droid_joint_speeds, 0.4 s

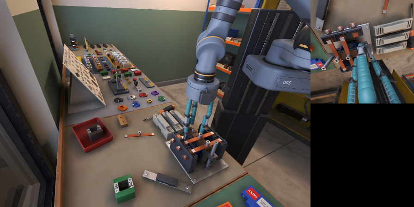R joints 9 77 42 127 1 13 -68, 241 -317 957, 1 1 -100, -42 -91 -2, 52. Torso joints 908. Base. Camera 712 -408 1345, -83 -11 -54, -16 99 4

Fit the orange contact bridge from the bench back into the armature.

[0.20, -0.21, -0.44, -0.13, -0.26, 0.67, 0.01, 0.67, -0.001, 0.000, 0.000, 0.000]
